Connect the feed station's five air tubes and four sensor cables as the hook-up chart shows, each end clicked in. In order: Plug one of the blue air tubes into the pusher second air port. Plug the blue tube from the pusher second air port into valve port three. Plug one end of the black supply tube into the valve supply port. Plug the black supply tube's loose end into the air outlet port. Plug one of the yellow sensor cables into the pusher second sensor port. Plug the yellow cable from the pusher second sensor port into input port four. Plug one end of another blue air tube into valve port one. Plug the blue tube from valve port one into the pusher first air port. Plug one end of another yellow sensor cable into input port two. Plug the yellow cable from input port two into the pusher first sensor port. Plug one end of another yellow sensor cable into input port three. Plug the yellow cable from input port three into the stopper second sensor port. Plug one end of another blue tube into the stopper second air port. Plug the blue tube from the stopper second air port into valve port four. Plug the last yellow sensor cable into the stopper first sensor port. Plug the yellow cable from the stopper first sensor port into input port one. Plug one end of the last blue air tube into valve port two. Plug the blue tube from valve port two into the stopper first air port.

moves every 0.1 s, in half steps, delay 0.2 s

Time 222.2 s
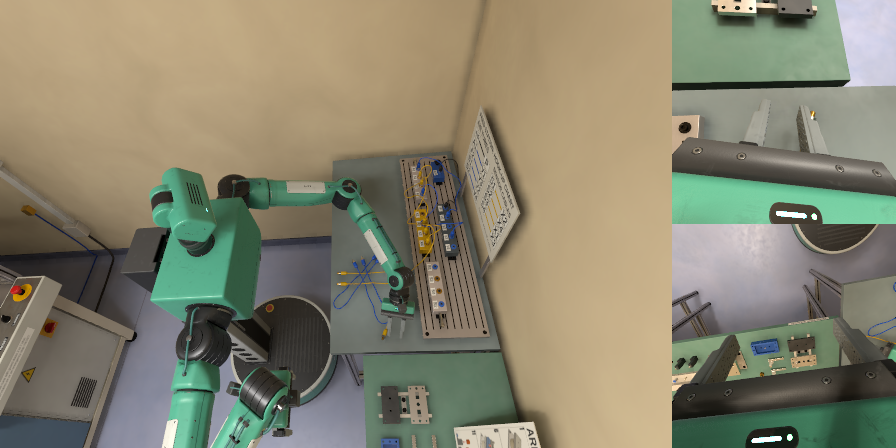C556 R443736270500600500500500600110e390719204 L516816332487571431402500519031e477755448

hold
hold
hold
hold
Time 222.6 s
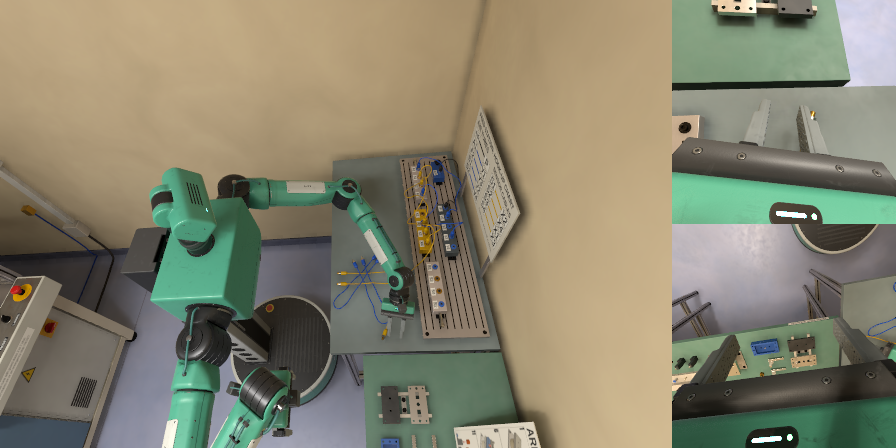C556 R443736270500600500500500600110e390719204 L516816332487571431402500519031e477755448

hold
hold
hold
L492492506500506500500
L483484511500512500500
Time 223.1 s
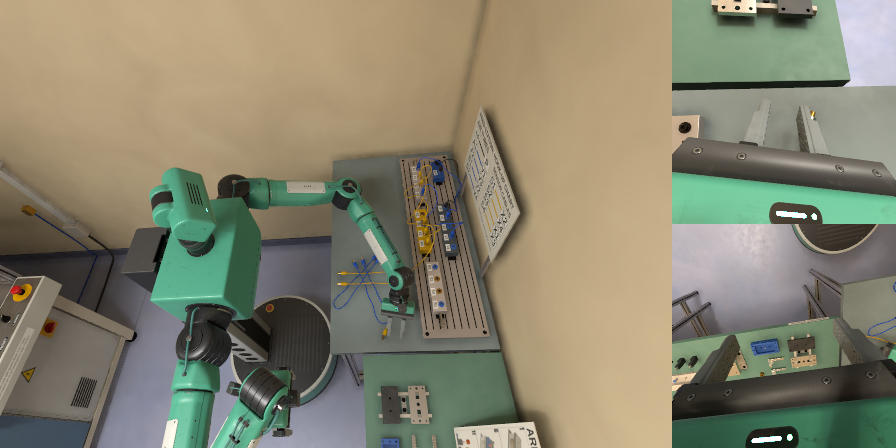C556 R443736270500600500500500600110e390719204 L516816332487571431402500519031e477755448

L475476519500520500500
L471474523500526500500
L468486522498526501500
L469504519500524500500
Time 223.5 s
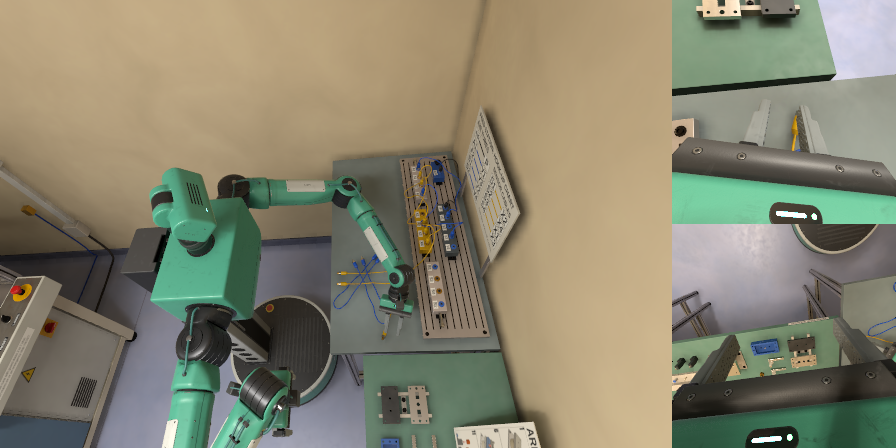C556 R443736270500600500500500600110e390719204 L512813335479571433404500530031e477754450

L477520514500516500500
L490524506500508500500
L497516503
hold
